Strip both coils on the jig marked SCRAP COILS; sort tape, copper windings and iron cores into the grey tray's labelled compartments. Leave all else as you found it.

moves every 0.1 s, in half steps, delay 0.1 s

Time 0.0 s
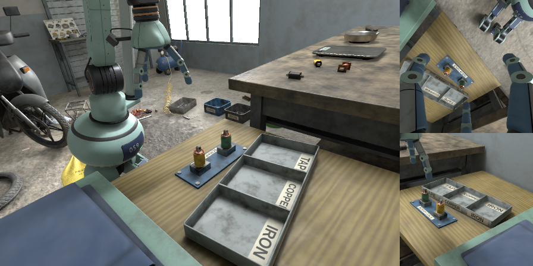C528 R472539400501600499541500591142t500418647i571541647m429541647e422463470

hold
B503500495
B509500482
B518500464
B526500449
B531499439
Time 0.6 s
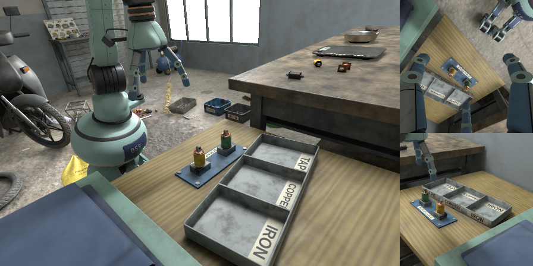C528 R470539394501600499548500588142t500418647i571541647m429541647e424462468

B533499434
B533499436
B529499442
B523499455
B515499470
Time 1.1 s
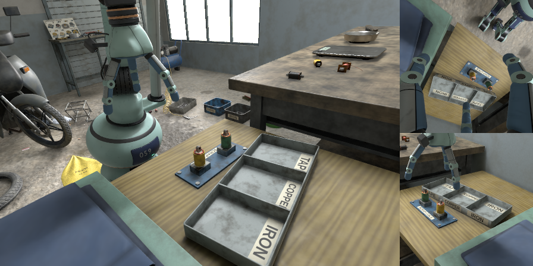C528 R465539374500600499566500575142t500418647i571541647m429541647e437463457

B506500487
hold
hold
hold
hold
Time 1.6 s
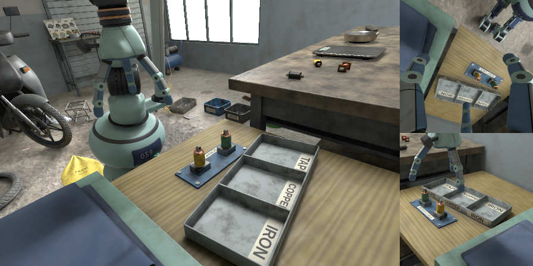C528 R463539371500600499569500572142t500418647i571541647m429541647e439463454

hold
hold
R511508502500502500500t500505500i495497500m505497500
R525518505500506500500t500512500i490494500m510494500
R543530510500514500500t500511500i490494500m510494500
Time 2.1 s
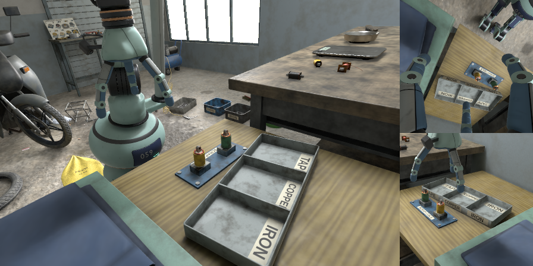C528 R466540371500600499570500571135t500424647i565537647m435537647e439463453

R556538513500520500500t500509499i491495499m509495499
R565542515500524500500t500506500i491495500m509495500
R568544515500526500500t500505500i490495500m510495500
R565548515500528500500t500506500i490494500m510494500
R562550514500528500500t500507500i490494500m510494500
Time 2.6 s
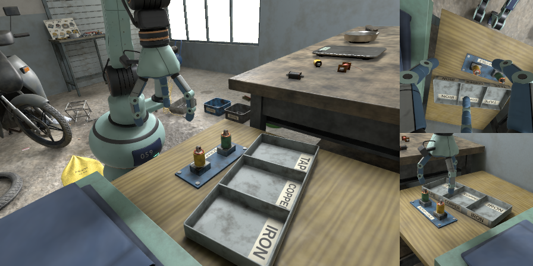C528 R483552375499600499585501553103t500437647i550529647m450529647e443464449

R556556513502528499500t500508500i490494500m510494500
R551560512501528497500t500508500i490494500m510494500
R542566509499526498500t500508500i490494500m510494500
R529568507500522500500t500509500i490494500m510494500
R515566505500516500500t500509500i495497500m505497500
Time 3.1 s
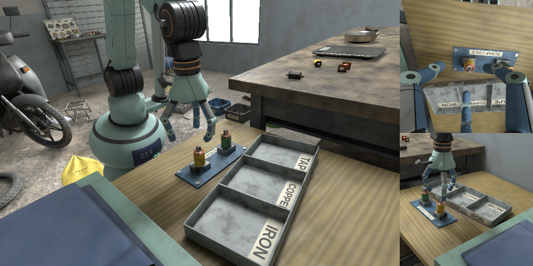C528 R495569378499600500595501531072t500449647i535520647m465520647e450468441

R504560499499510498500t500511500i496498500m504498500
R500550500i499499500m501499500
R500540500t500506499i490494497m510494497
R500530500t500504500i499500500m501500500
R500520500t500506499i493496498m507496498
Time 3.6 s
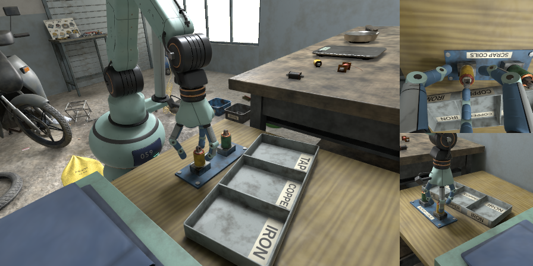C528 R496581378500600500596500527053t500461646i528516646m472516646e453471437

R498510501t500502500i504502501m496502501
hold
R500500500
hold
hold
R500504500
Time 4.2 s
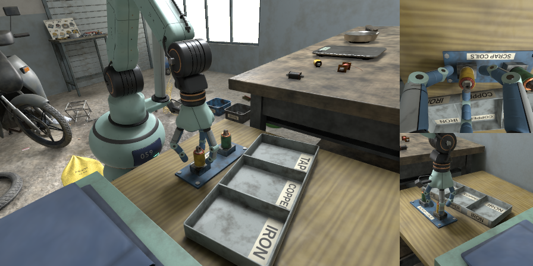C528 R496583378500600500596500527056t500464646i531518647m469518647e454471436

R503508501t500504500i496498500m504498500
hold
Rt500504500i496498500m504498500
Rt500504500i496498500m504498500
Rt500504500i496498500m504498500
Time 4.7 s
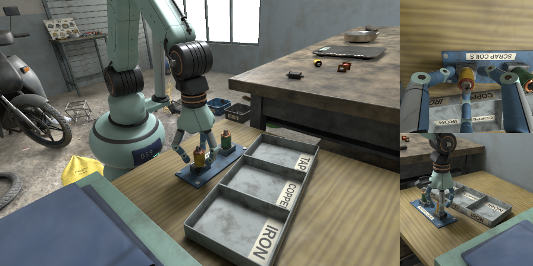C528 R496584378500600500596500527047t500468646i527516647m473516647e454472436

Rt500504500i496498500m504498500
Rt500504500i496498500m504498500
Rt500504500i496498500m504498500
Rt500504500i496497500m504498500
Rt500504500i496497500m504497500
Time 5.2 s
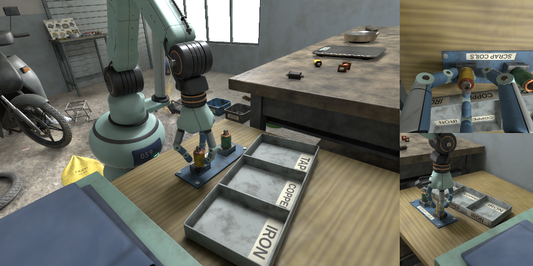C528 R496584378500600500596500527035t500474646i522513647m478513647e454472436

Rt500504500i496497500m504497500
Rt500504501i496498500m500500499
Rt500499500i499500499m502499499
Rt500505498i492496496m509495496
Rt500510495i486492493m516491493
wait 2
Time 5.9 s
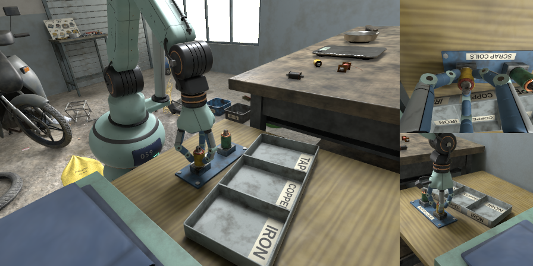C528 R496584378500600500596500527025t500479646i517510646m481511646e454472436

R498494501
R498488501
R500478500t500510496i486493493m515491493
R500470500t500509496i487493494m514491493
R500458500
R499448498
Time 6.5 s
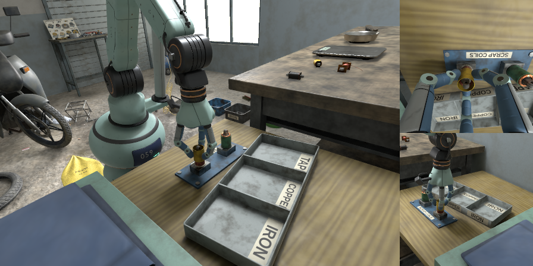C528 R496579378500600500596500527025t500479646i517510646m481511646e452470439

R500440500
R503440501
R522454505
R544474509501498502500
R570496516501494502500
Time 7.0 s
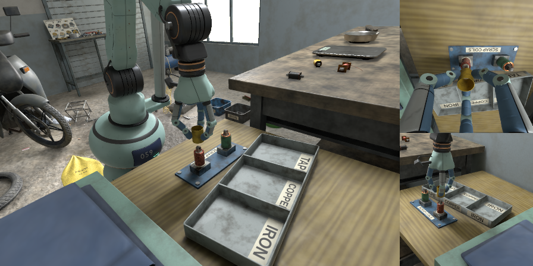C528 R499565379500600500596500527025t500479646i517509646m481510646e451468442

R587510519500492500500
R596518523502490499500
R599522523502488499500t500510495i487493493
R598524522499488498500t500512495i485492492m516491492
R596524523499488498500t500513494i483491491m518490490
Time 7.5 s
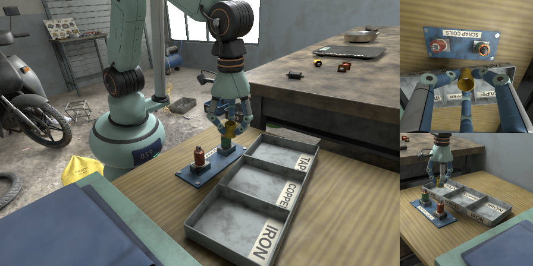C528 R523568384499600500593501536025t500479646i517509646m481510646e464476437

R592526523501490497500t500514494m519489490
R584532519501492497500
R561532513i483490491
R540528510500498500500
R518516505t500511495i485492492m516490492
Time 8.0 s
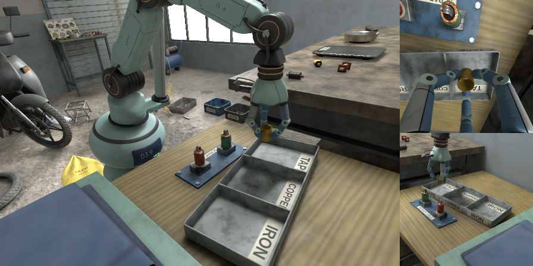C528 R544576389500600500591500542025t500479646i517509646m482511646e477485433

R506506501t500509496i488494494m513492494
hold
hold
R500522500
R500546500
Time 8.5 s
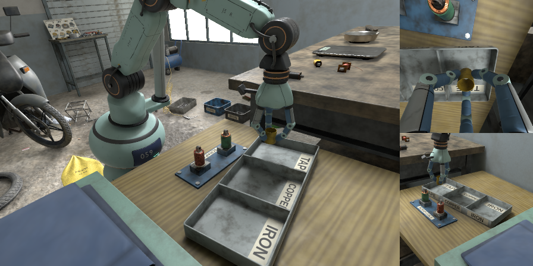C528 R546577389500600500591500542025t500479646i517510646m481511646e477486433

R500554500
R500548500t500507497i491495496m510494495
R500534500t500502499i497498499m504498499
R500520500t500499500i501501500m499501500
Rt500497500i503502500m497502500
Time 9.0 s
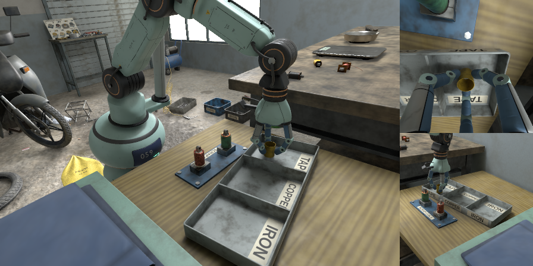C528 R546589389500600500591500542026t500478646i517510646m481511647e480489431

Rt500495500i504502500m496502500
Rt500493500i507504500m495503500
Rt500496501i505503500
R500496500
R500472500
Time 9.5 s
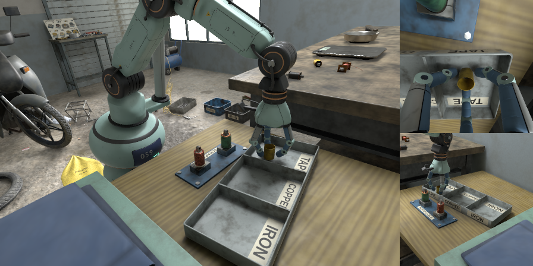C528 R546590389500600500591500542041t500471646i524514646m475514647e480489431

R496444498
R481426496500504500500
R460422490500506500500
R431438483500508500500
R407460479500510500500
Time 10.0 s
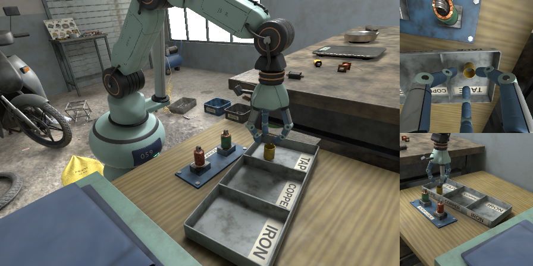C528 R540574388500600500592500539042t500471647i525514646m474515647e471480435

R396478477500510500500
R393486475501510502500
R393490475501510502500
R395494476501510502500
R402508478501508502500
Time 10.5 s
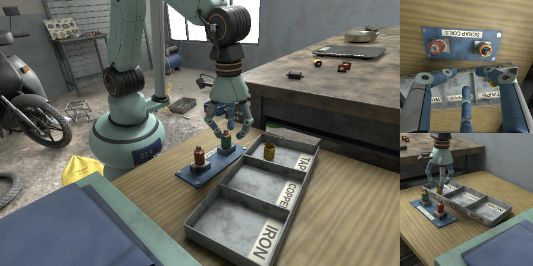C528 R512569382501600500595499531042t500471647i525514646m474515647e455471439

R415524480498506501500
R446548487498504501500
R475562495t500506500i496498500m505497500
R494560499
R500546500t500506500m505497500
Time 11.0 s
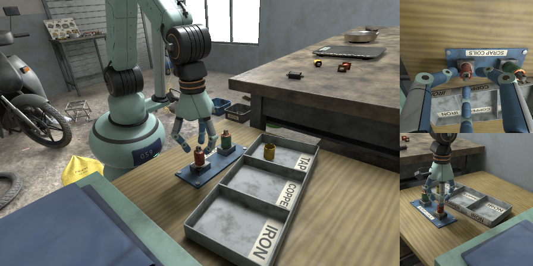C528 R496578378501600500596499527040t500473647i524514646m475514647e452470438

R500524500t500506500i496498501m505497500
Rt500506500i496498501m505497500
Rt500506500i496497500m505497500
Rt500500499i494497499m501500499
Rt500500499i494497499
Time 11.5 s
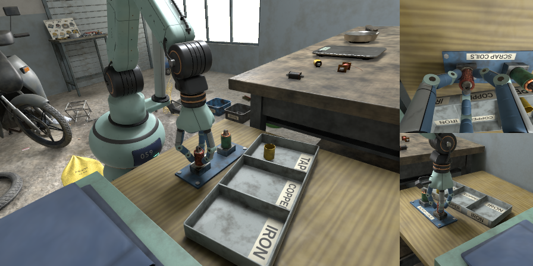C528 R496584378500600500596500527025t500481647i518510647m481511648e454472436

R501500502t500507497i495497497m508495496
R502500499501500502500t500513495i489493494m516491493
R506500494509500511500t500515494i486492492m518490491
R512498490519500518500
R516498487521500522500t500514494i484492492m517490492
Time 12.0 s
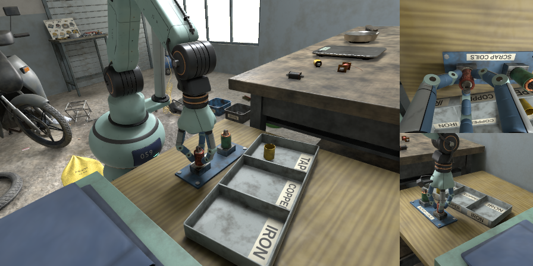C528 R496584378493599507596505527022t500482647i518508647m483509646e458475432

R515496486517500518500t500517492i481492490m517490492
R512490490509500511500t500519490i477491487m516491491
R509484492t500521490i475491486
R505474497496500493500t500520490i476490486m518490489
R502466499488500486500
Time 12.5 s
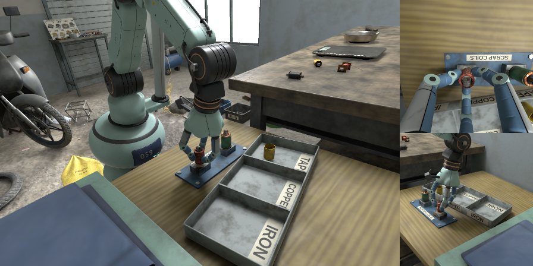C528 R497582377485598514596510527021t500481648i520507648m486508645e461478428

R501452502485500484500
R499444503486500485500
R499436503488500489500
R503436501492500491500
R516454492496498493500t500512494i482493491m514493493
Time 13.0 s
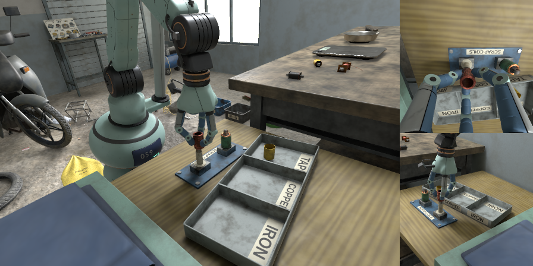C528 R497567377497600503596502527021t500483647i519509647m485508645e452470439

R534476482498496497500
R555500471500492500500t500514494i480490489m517492491
R568518465499490498500t500515493i478488488m519491489
R575528461499488498500t500516492i476487486m522490487
R577532461498486497500
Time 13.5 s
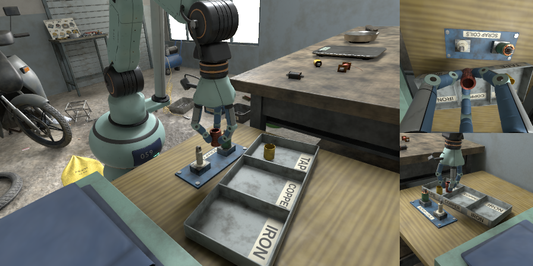C528 R512568369498600502594501534021t500483647i519509647m485508646e460476431

R571536463498486497500i477488486
R563538468498488497500
R545534478499492498500
R529526486
R514514493
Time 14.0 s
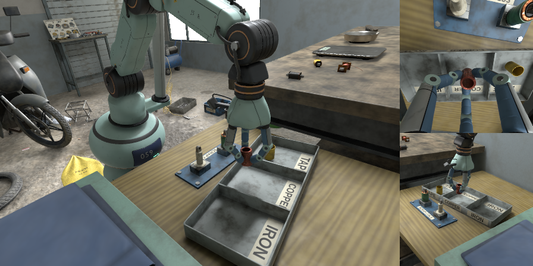C528 R526576362499600501591500542021t500483647i519509647m485508646e470486423

hold
R500498500499500498500
hold
R498504501
R498524501i477488487m522491487
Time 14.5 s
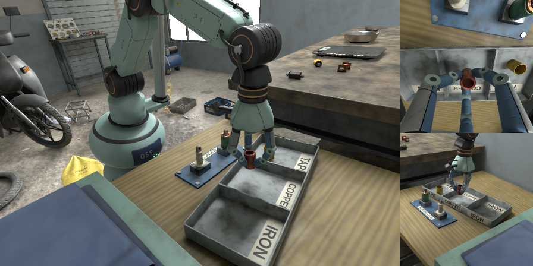C528 R527577362500600500591500542021t500483647i519509647m485508646e471488422

R500544500
R500552500
R500548500t500512495i482491491m517493491
R498534501t500504499i493497498m506497498
R498520501t500499500i501501500m499500500
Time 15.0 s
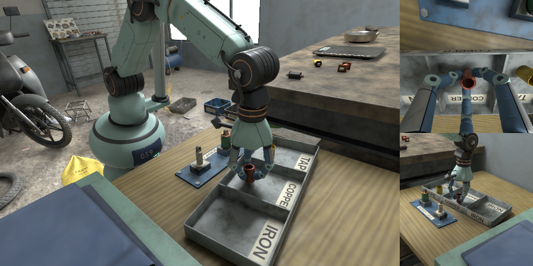C528 R527589362500600500591500542022t500483647i520509648m485509646e473491420

Rt500497500i502502500m497501500
Rt500495499i504502499m496502499
Rt500489499i506505499m491505500
Rt500492499i503504499m493504500
Rt500496500i501502500
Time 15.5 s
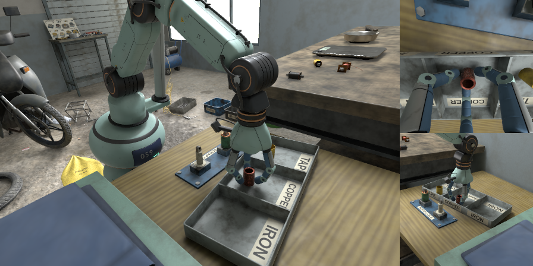C528 R527590362500600500591500542039t500473646i525514647m477513646e473491420

R500492500i499500500
R502470499i499500500m500500501
R496446501500502500500t500504501i495498500m503498501
R482426509500506500500t500504500
R464424519500510500500t500503499i495497498m504498498
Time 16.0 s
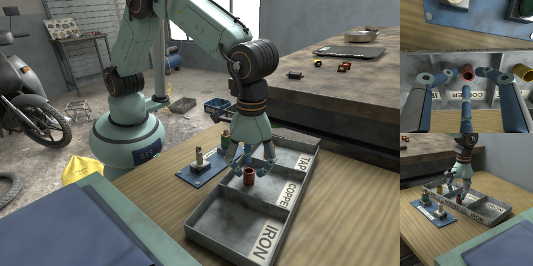C528 R525580362500600500592500540035t500475647i522513647m478513647e470487423

R442438531500512500500t500501500i499499500m502499500
R424458541501512502500m501500500
R411474547501512502500
R411490547500512500500
R420508543501510502500
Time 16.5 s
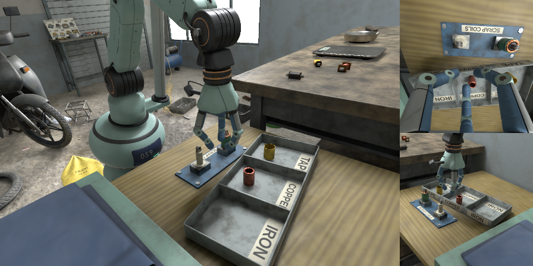C528 R507569372501600500595500531032t500476647i521512647m479512647e459475433

R438526533501506502500
R463546520
R484558508t500506500i495497500m504498500
R497552502
R500536500t500506500i495497500m504497500
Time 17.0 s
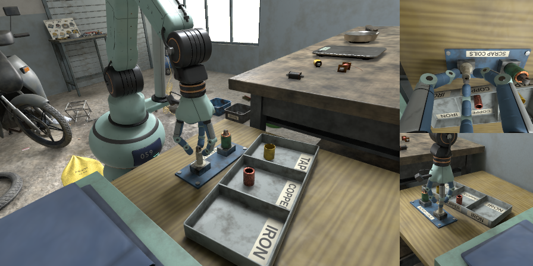C528 R496580378500600500596500527027t500479647i519511647m481511647e453470438

R502518499t500506500i495497500m504497500
Rt500506500i495497500m504497500
R500500500t500506500i495497500m504498500
Rt500500499i495497499m505498500
Rt500506497i493496496m506496497
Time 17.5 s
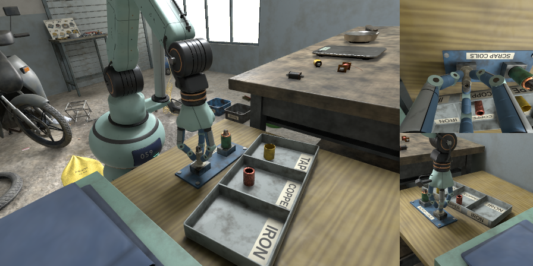C528 R496583378500600500596500527015t500485647i513507648m486508648e454471436

Rt500513493i486492491m514492491
R500498500t500518490i480488486m520489486
R500494500
R500486500t500517491i480489487m519489487
R500476500
R501464502
R500460500
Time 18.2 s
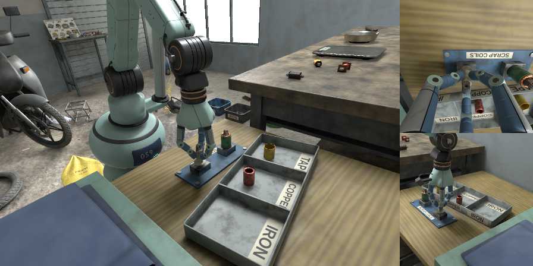C528 R496581378500600500596500527012t500487646i512507647m487507646e453471437

R503454493
R508454473498500497500
R516460449495498492500
R523476422490494488500
R530492404485492481500
